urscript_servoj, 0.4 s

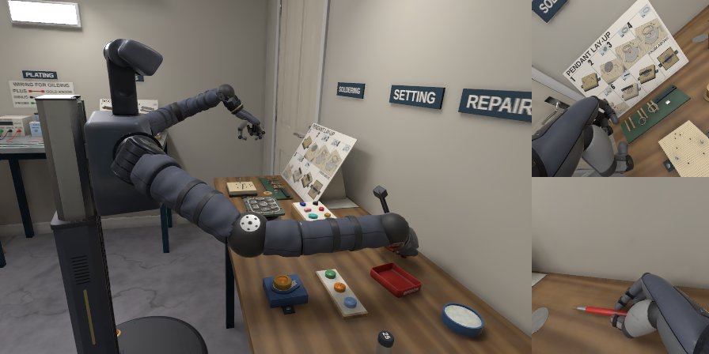R joints 57 52 -38 46 104 -57 0, 686 -454 29, 15 69 -71, 98 -21 0, 0, tips 15 35 124, 16 56 126, 7 44 65, -10 41 58, -22 41 53. L joints 100 55 -76 112 79 -81 43, 529 200 203, 0 0 -100, -96 26 0, 19, tips 17 -23 106, 17 -70 107, 6 -43 74, -10 -40 66, -21 -39 60. Torso joints 615. Base. Camera 41 -1014 464, 40 86 -31, 91 -41 3
servoj([0.9926, 0.9030, -0.6639, 0.8057, 1.8146, -1.0014, -0.0063]) # right
rq_move(254) # right
set_thumb([0.015, 0.035, 0.124]) # right
set_index([0.016, 0.056, 0.126]) # right
set_middle([0.007, 0.044, 0.065]) # right
set_ring([-0.010, 0.041, 0.058]) # right
set_little([-0.022, 0.041, 0.053]) # right
servoj([1.7457, 0.9679, -1.3207, 1.9613, 1.3805, -1.4164, 0.7430]) # left
rq_move(206) # left
set_thumb([0.017, -0.023, 0.106]) # left
set_index([0.017, -0.070, 0.107]) # left
set_middle([0.006, -0.043, 0.074]) # left
set_ring([-0.010, -0.040, 0.066]) # left
set_little([-0.021, -0.039, 0.060]) # left
set_torso([0.615])
set_base([0.000, 0.000, 0.0000])

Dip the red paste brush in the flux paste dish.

servoj([1.0226, 0.9206, -0.6665, 0.8375, 1.7928, -1.0261, 0.0437]) # right
rq_move(255) # right
set_thumb([0.016, 0.042, 0.122]) # right
set_index([0.017, 0.049, 0.124]) # right
set_middle([0.007, 0.045, 0.065]) # right
set_ring([-0.010, 0.043, 0.057]) # right
set_little([-0.022, 0.041, 0.052]) # right
set_thumb([0.017, -0.023, 0.107]) # left
set_index([0.016, -0.070, 0.107]) # left
set_ring([-0.010, -0.041, 0.066]) # left
set_little([-0.021, -0.039, 0.059]) # left
set_base([0.000, 0.000, 0.0004])
